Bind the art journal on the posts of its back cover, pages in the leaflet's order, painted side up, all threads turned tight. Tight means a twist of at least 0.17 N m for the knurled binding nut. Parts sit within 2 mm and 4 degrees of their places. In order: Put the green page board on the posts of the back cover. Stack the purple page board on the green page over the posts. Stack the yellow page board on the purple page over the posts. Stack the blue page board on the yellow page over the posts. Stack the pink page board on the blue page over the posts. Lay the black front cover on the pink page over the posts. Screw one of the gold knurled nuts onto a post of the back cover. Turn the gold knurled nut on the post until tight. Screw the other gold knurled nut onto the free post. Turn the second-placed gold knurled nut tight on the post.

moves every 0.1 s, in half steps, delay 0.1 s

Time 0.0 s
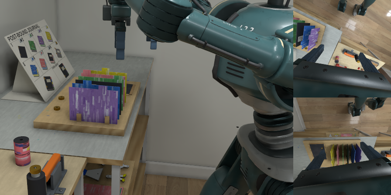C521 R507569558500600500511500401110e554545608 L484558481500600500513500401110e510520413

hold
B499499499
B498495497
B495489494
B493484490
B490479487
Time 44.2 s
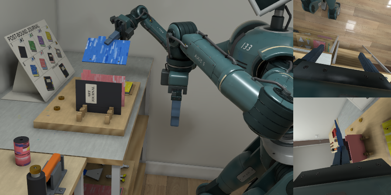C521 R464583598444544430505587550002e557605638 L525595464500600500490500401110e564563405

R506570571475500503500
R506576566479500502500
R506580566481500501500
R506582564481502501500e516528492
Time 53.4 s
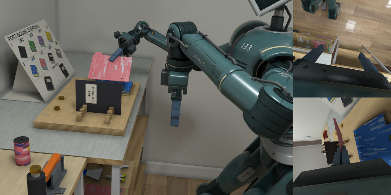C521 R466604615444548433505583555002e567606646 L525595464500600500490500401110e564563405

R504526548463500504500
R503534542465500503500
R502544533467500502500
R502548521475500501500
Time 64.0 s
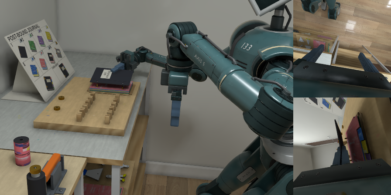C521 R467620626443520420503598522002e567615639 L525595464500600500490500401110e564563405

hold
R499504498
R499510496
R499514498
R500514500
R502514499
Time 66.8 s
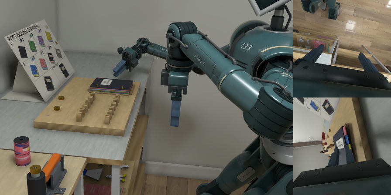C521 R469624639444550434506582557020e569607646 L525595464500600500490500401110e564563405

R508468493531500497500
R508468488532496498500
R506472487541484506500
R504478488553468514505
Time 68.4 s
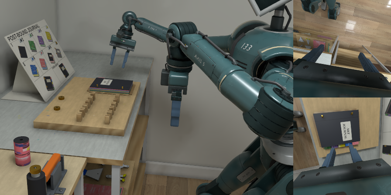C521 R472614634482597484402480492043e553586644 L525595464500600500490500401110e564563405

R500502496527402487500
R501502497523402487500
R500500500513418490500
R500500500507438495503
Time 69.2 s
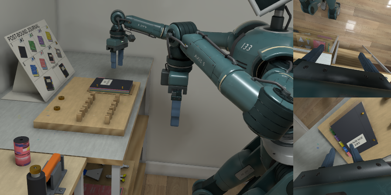C521 R472614634500600499455500411046e545577636 L525595464500600500490500401110e564563405

hold
hold
B502501505
B509504517
B519509535
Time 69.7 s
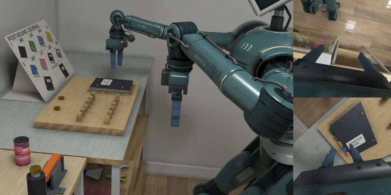C521 R469614631500600499456499410046e542577634 L525595462500600500492500400110e565563404

B527514552
B532517562
B533517565
B531515561
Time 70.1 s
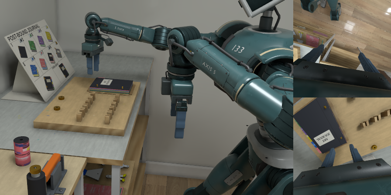C521 R445614604501600499470500405046e521577621 L524595445500600500506500400110e572563395

B526513551
B518509535
B508504516
hold
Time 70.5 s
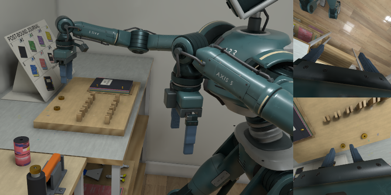C521 R426614577501600500483500402046e495577601 L526595430500600500519500402110e581563386

hold
hold
hold
hold
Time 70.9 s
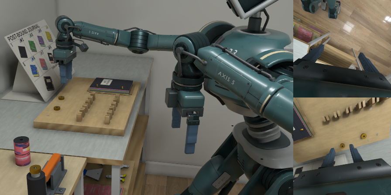C521 R427614578501600500482500402046e496577601 L527595431500600500519500402110e581563386

hold
R486514505
R475532508502500502500
R471552508
R475560508502500502500
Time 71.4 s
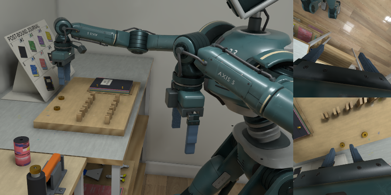C521 R423618579500600500482500402046e495578598 L527595431500600500519500402110e581563386

R482558505
R492546503
R498530500
R500518502
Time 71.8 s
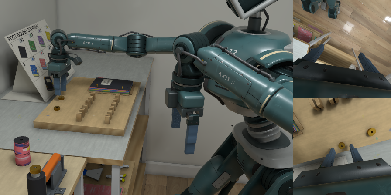C521 R421629580500600501482501402046e494580595 L527595431500600500519500402110e581563386

R500510500
R500506500
hold
hold
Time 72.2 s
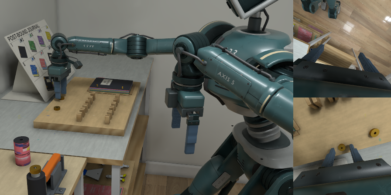C521 R421631580500600501482501402046e494581595 L527595431500600500519500402110e581563386

hold
hold
hold
R502500502
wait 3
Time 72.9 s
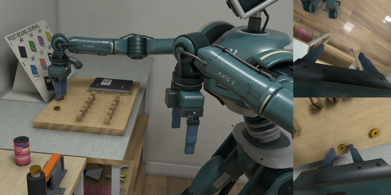C521 R421632580500600501482501402046e495581595 L527595431500600500519500402110e581563386

R500502502500500500496
R500504502502500500487
R500510502
R500514500500500498493
R500512502
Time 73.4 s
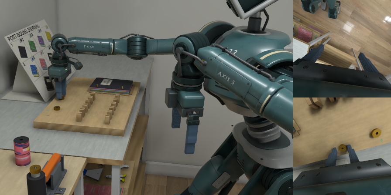C521 R421632581500600502482502402033e495582595 L527595431500600500519500402110e581563386

R500506500500500500470
hold
R500502500
hold
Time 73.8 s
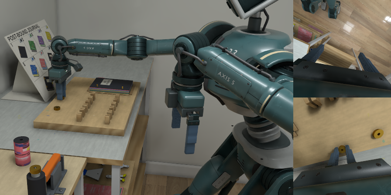C521 R421634581500600502482502402021e495582595 L527595431500600500519500402110e581563386

R500498500
R500480500
R500454502
R509424507
R519412517500498500500
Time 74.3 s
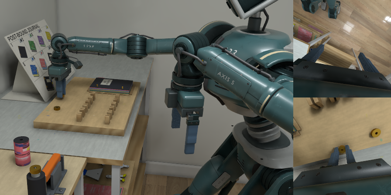C521 R421630581500600502482502402021e494580595 L526595431500600500519500402110e581563386

R545432539500492500500
R569466561500486500500
R584488574500478498500
R586494574500470498500e566500607
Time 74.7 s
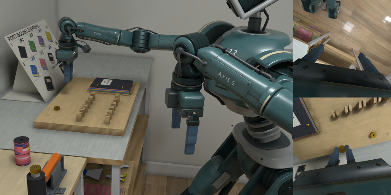C521 R432616590499600502489502401021e503579616 L527595431500600500519500402110e581563386

R586498570500466498500e574486601
R583500568500468498500e573484587
R564510553500472498500
R539518533500480498500
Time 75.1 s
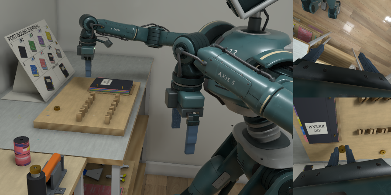C521 R449615605499600502512502401021e518577634 L527595431500600500519500402110e581563386

R515520515500488498500
R504516504
hold
R500504500
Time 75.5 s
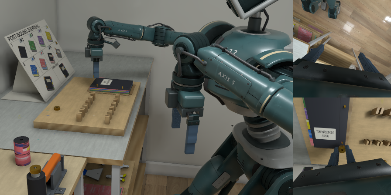C521 R452619607500600502519502402021e520578635 L527595431500600500519500402110e581563386

hold
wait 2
R502508500
R504516500498500500500
R506524502498500502500
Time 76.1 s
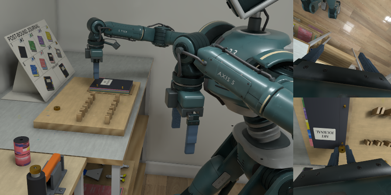C521 R452620607500600502519502402021e520578636 L527595431500600500519500402110e581563386

R506528502498500502500
R504524500
R502518500
R500514500
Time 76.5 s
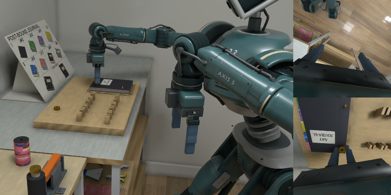C521 R453625607499600501519501402021e522579637 L527595431500600500519500402110e581563386

R500512500
R500510500
hold
hold
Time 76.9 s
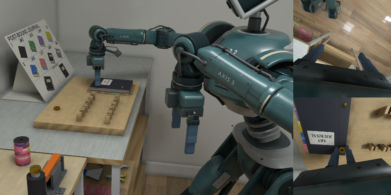C521 R453628607499600501519501402020e523580637 L527595431500600500519500402110e581563386

hold
R498502500500550500500
R498502500498598500500
R498502500498622500500
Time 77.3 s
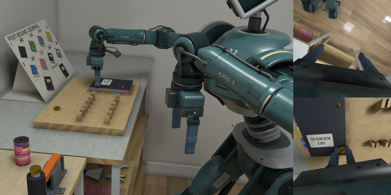C521 R453628607499600501486500401020e522580637 L527595431500600500519500402110e581563386

R498502500500624500500
R498502500500624500500
R498502500498622502500
R498502500498624502500
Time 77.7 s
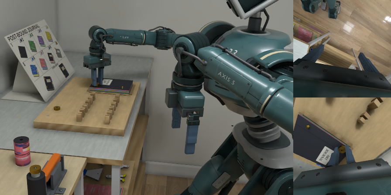C521 R453628607499600501415500448020e522581637 L527595431500600500519500402110e581563386

R498502500498626500500
R498502502500624500500
R498502502500624500500
R498502502500624500500
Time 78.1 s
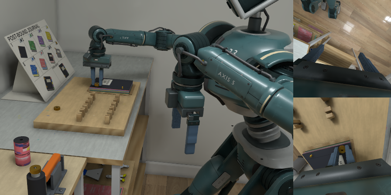C521 R453628607500600501406499534020e522582636 L527595431500600500519500402110e581563386

R500502502500624500500
R500502502498624500500
R500502502498624500500
R500502502500624500500
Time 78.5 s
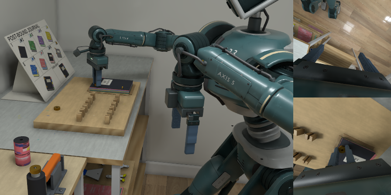C521 R453628607499600500468499595020e522583636 L527595431500600500519500402110e581563386

R500502502500624500500e500500500
R500502502498624500500
R500502502498624500500
R500500502498624500500
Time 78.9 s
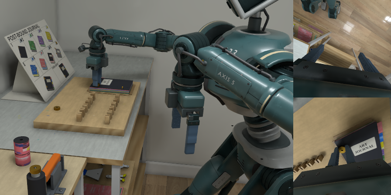C521 R453628608499600500553500585020e522584636 L527595431500600500519500402110e581563386

R500500500500624500500
R500500500500624500500
R500500500498624502500
R500500500498624502500
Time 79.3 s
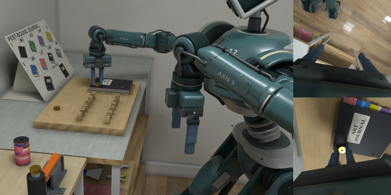C521 R453628608500600501599500513020e522585636 L527595431500600500519500402110e581563386

R500500500498624500500
R500500500500624500500
R500500500500616500500
R500500500500576500500
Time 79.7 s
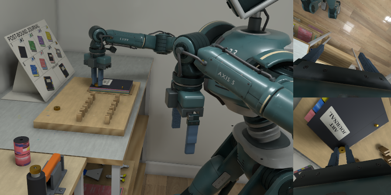C521 R453628608500600501574501432020e522586635 L527595431500600500519500402110e581563386

hold
hold
R498500500500500502500
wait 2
R498500500500500500510
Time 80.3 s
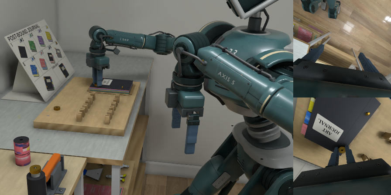C521 R453628608499600501564501423020e522586635 L527595431500600500519500402110e581563386

R498500500500500500509
hold
hold
R502500500500492500500
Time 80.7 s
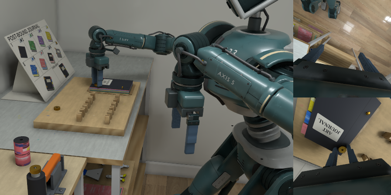C521 R453628608500600501564501423029e522586635 L527595431500600500519500402110e581563386

R500500500500452500500
R500500500500410500500
R500500500500386500500
R500500500502382500500
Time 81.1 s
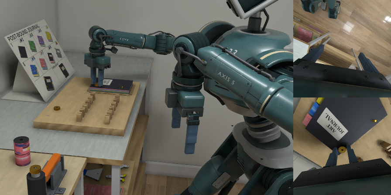C521 R453628608499600500590501456029e522586635 L527595431500600500519500402110e581563386

R500500498502380500500
R500500500500382500500
R500500500500382500500e500486504
R500500500502382500500
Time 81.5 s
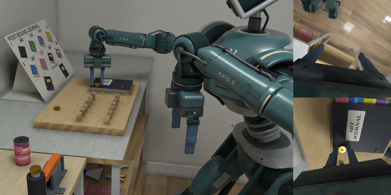C521 R453628607500600500592500539029e522584636 L527595431500600500519500402110e581563386

R500498500502380500500
R500500500500382500500
R500500500500382500500
R500500500500382500500
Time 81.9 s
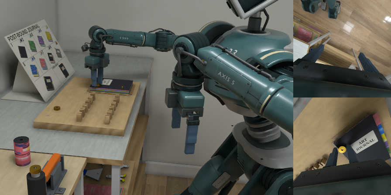C521 R453628607499600501541500591029e522583636 L527595431500600500519500402110e581563386

R500500500502380500500
R500500500502380500500
R500500500500382500500
R500500500500382500500
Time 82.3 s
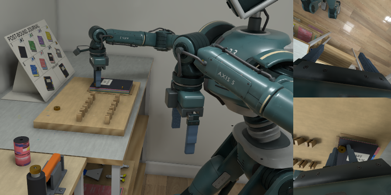C521 R453628607499600501449499586029e522582636 L527595431500600500519500402110e581563386

R500500500500382500500
R500500500502380500500
R500500500502380500500
R500500500500382500500
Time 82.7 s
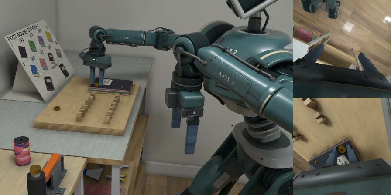C521 R453628608499600501402499518029e522582637 L527595431500600500519500402110e581563386

R500500500500382500500
R500500500502382500500
R500500500502382500500
R500500500502388500471
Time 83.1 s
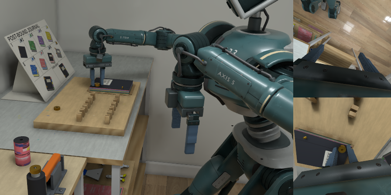C521 R453628607499600501421500439029e522581637 L527595431500600500519500402110e581563386

R500500500500428500500
R500500500500472500500
hold
R500500500500508500500
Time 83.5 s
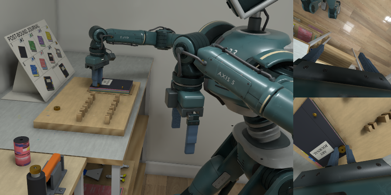C521 R453628607499600501454500411022e523581637 L527595431500600500519500402110e581563386

R500500500500548500500
R500500500498592500500
R500500500498614500500
R500500500498618500500
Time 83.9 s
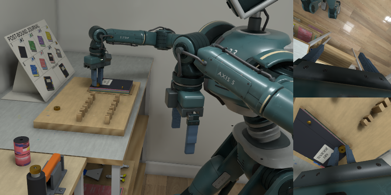C521 R453628607499600501421500439022e522582637 L527595431500600500519500402110e581563386

R500500500498620500500
R500500500498620500500e498496500
R500500500498620500500
R500500500498618500500
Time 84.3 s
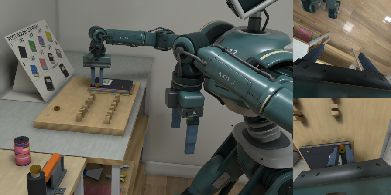C521 R453628607500600501402500519022e522582637 L527595431500600500519500402110e581563386

R500500500500620500500
R500500500500620500500
R500500500500620500500
R500500500500618500500
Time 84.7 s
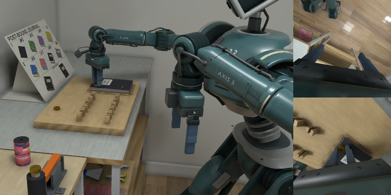C521 R453628607500600500450499587022e522583636 L527595431500600500519500402110e581563386

R500500500500618500500
R500500500498620502500
R500500500498620502500
R500500500498620500500
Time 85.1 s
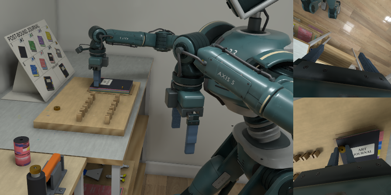C521 R453628607499600501532500595022e522584636 L527595431500600500519500402110e581563386

R500500500498618500500
R500500500498620500500
R500500500498620500500
R500500500498620500500
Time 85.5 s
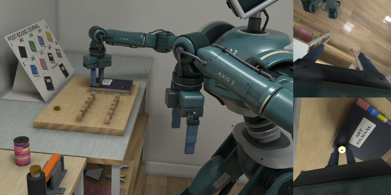C521 R453628607499600501588500548022e522584636 L527595431500600500519500402110e581563386

R500500500498618502500
R500500500500618502500
R500500500500618500500
R500500500498612500500
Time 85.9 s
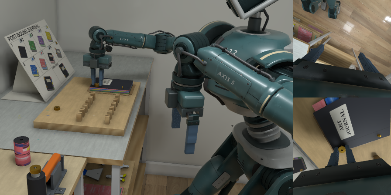C521 R453628607500600501589501455022e522586635 L527595431500600500519500402110e581563386

R500500500498572500500
hold
R500500500500504500500
hold
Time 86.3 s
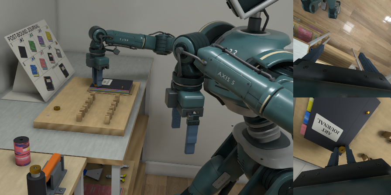C521 R453628607499600500563501422022e522587635 L527595431500600500519500402110e581563386

R500500500500500500510
R500500500500500500507
hold
hold
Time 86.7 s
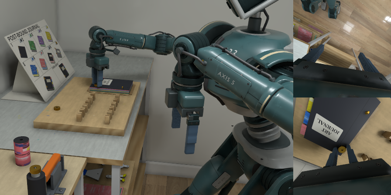C521 R453628607499600500563501422029e522587635 L527595431500600500519500402110e581563386

R500500500500492500500
R500500500500454500500
R500500500500410500500
R500500500502386500500e500486504
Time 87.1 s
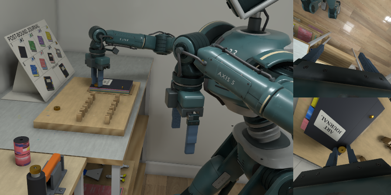C521 R453628607499600500584501446029e522586635 L527595431500600500519500402110e581563386

R500500500502382500500
R500498500502380500500
R500500500500382500500
R500500500500382500500
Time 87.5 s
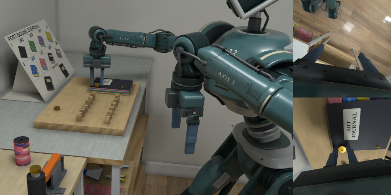C521 R453628607499600501596500528029e522584636 L527595431500600500519500402110e581563386

R500500502500382500500
R500500500502382500500
R500500500502382500500
R500500500502382500500
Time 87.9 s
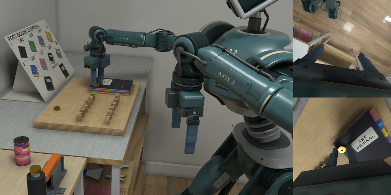C521 R453628607499600501543500590029e522583636 L527595431500600500519500402110e581563386

R500500500500382500500
R500500500500382500500
R500500500500380500500
R500500500502382500500
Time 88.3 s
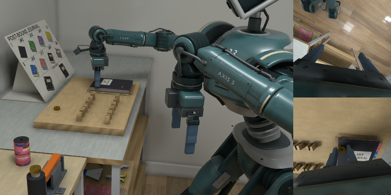C521 R453628608499600500470499596029e522583636 L527595431500600500519500402110e581563386

R500500500502382500500
R500500500500382500500
R500500500500382500500
R500500500500380500500
